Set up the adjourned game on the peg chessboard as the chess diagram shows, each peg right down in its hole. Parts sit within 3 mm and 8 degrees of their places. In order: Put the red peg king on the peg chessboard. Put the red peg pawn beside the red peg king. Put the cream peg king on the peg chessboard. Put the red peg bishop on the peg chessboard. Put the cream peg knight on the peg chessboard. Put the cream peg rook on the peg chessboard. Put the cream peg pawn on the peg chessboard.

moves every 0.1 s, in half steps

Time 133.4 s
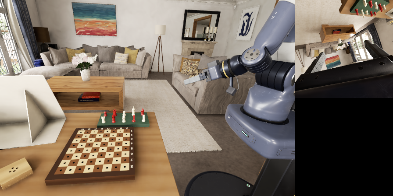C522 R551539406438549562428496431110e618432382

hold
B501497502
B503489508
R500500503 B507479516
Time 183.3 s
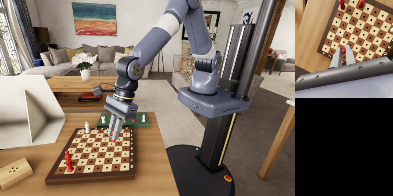C522 R474575348476594476428499569013e533463405

R487526449500504500500
R494536469
R497532490498502501500
R499524498
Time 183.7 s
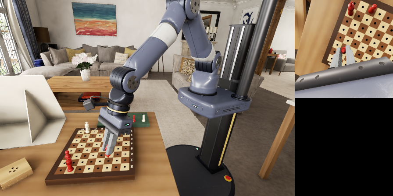C522 R471582340476594477430499571013e531471398

hold
R502500503
R502498503
hold
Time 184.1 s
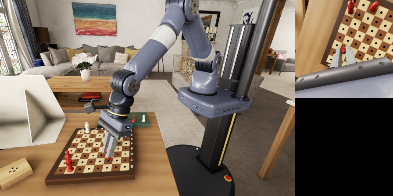C522 R471584340475594476430500571013e530471398

hold
R500500500498500501500
R500502500
R501506502
R501508502
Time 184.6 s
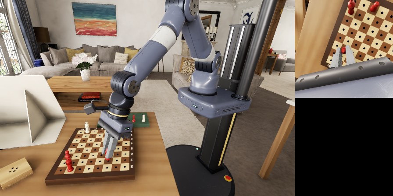C522 R471584339475594476430500571013e530472398

R501510502
R501510502
R501510502
R501508502
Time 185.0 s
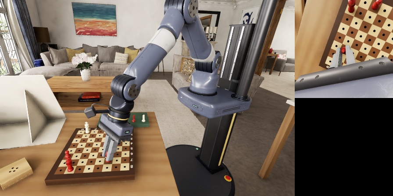C522 R471587339475594476430500571013e529474397

R501504502
hold
hold
R501504502499500498523
hold
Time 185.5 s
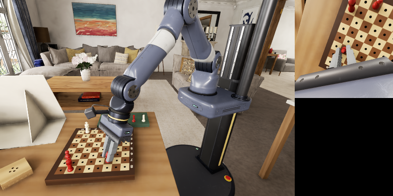C522 R471588339475594475430500571020e529474397

R500502503
hold
hold
hold
R502494503
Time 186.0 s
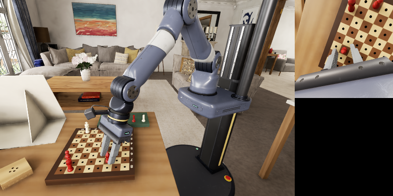C522 R471588339476594475430500571036e529474397

R502486503
R501470502
R501454504
R504450512500502500500
